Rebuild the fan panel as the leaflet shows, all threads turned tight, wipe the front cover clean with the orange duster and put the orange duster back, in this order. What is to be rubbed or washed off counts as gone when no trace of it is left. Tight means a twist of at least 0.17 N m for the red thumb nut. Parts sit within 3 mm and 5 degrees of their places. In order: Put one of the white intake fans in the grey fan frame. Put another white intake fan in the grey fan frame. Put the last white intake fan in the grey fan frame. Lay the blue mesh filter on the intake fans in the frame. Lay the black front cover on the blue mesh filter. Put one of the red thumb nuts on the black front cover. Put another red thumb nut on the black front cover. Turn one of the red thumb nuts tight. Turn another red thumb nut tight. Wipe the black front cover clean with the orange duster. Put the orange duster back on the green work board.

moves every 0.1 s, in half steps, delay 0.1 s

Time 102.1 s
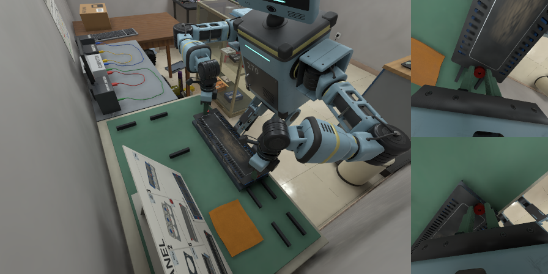C548 R508648423500600500509500600024e476589494 L555648338500600500584500554025e631597336

L500500500502562499500
hold
L500500500500504500500
hold
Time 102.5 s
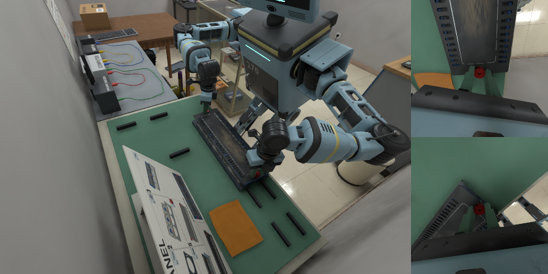C548 R508648423500600500509500600024e477589494 L555648338500600500598500521023e631597336

L500500500500508500500
L500500500500538500500
L500500500500564500500
L500500500500548500500
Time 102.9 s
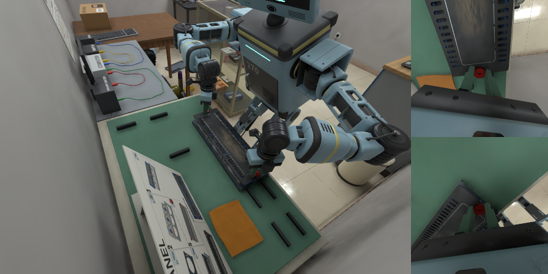C548 R508648423500600500509500600024e477589494 L555648338500600500600500502025e631597336

L500500500500518500500
hold
hold
R500500500500536500500 L500500500502538499500
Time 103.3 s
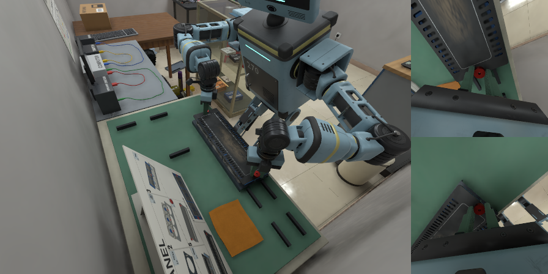C548 R508648423500600500509500600024e477589494 L555648338500600500599500487024e632597336

R500500500500568500500 L500500500502568499500
R500500500500550500500 L500500500500548500500
R500500500500516500500 L500500500500516500500
hold
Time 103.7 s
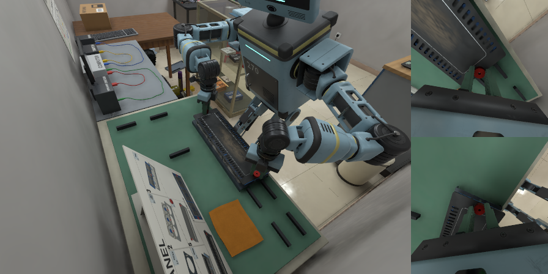C548 R508648423500600500540500592022e476590494 L555648338500600500590500456023e631597336

hold
R500500500500538500500e500492500 L500500500500538500500e499492498
R500500500500568500500 L500500500500568500500
R500500500500550500500 L500500500500550500500
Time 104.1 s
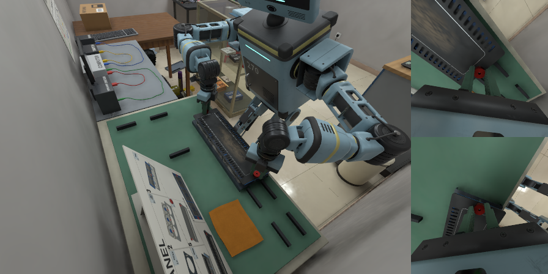C548 R508648423500600500557500582024e476589494 L555648338500600500580500440024e632596335

R500500500500518500500 L500500500500518500500
hold
hold
R500500500500502500526 L500500500500500500526
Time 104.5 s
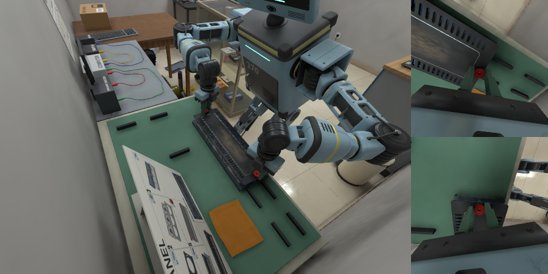C548 R508648423500600500568500573024e476589494 L555648338500600500570500429024e632596336

hold
R500500500500500500500
hold
R500500500500498500500 L500500500500494500500
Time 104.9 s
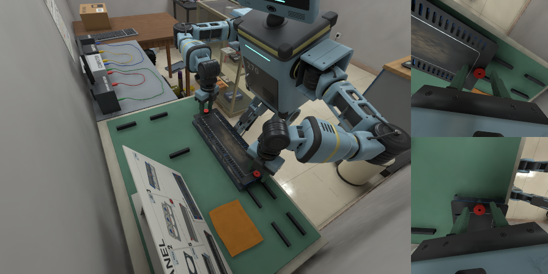C548 R508648423500600500568500573050e476589494 L555648338500600500570500429050e632596336

R500500500500488500500 L500500500500456500500
R500500500500478500500 L500500500500416500500
R500500500500474500500 L500500500500400500500
R500500500500474500500 L500500500500396500500
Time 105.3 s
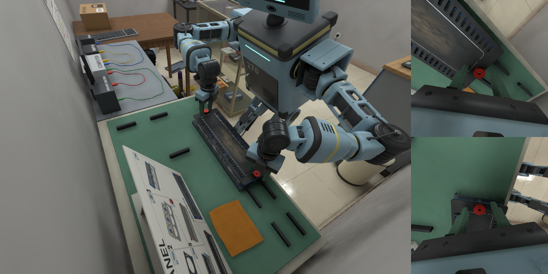C548 R508648423500600500560500580050e476589494 L555648338500600500594500465050e632597336

R500500500500474500500 L500500500500394500500
R500500500500474500500 L500500500498396501500
R500500500500474500500 L500500500497396500500e502494499
R500500500500474500500 L500500500500396500500
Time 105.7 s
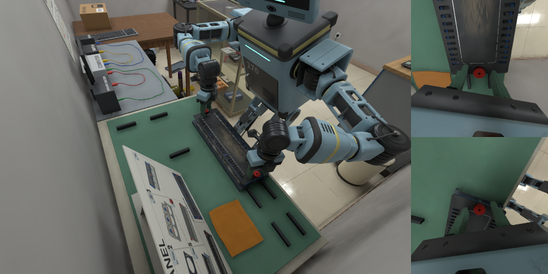C548 R508648423500600500545500590050e476589494 L555648338500600500594500533050e632597336

R500500500500474500500 L500500500500396500500
R500498500500474500500 L500500500500396500500
R500500500500472500500 L500500500498394501500
R500496500500474500500 L500496500498402501500
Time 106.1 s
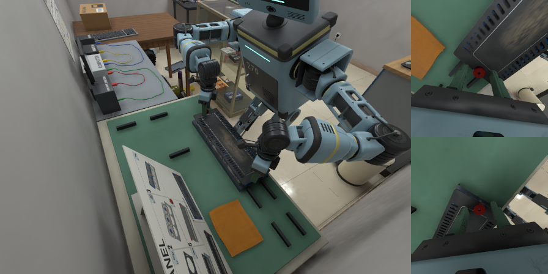C548 R508648423500600500523500597050e476589494 L555648338500600500532500595050e632597335

R500476500500486500500 L500476500500440500500
R497454503500494500500 L497454497500478500500
R490440516499490506500 L488448479498486507500
R482438532497482513500 L480456462494482512500
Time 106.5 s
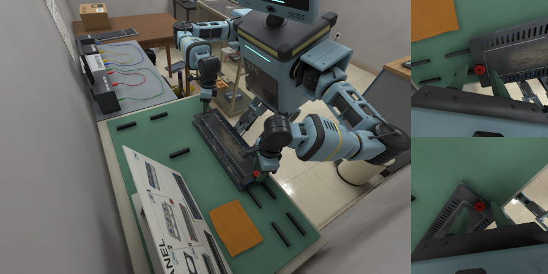C548 R508641424499600500512500599050e476584495 L555641337499600500494500600050e631595335

R477452542497476515500 L475476453493476516500
R474468544497472518500 L471492449491474518500
R473476543497472518500e489472547 L473502445491472518500
R473474543497472518500 L473502447492472519500
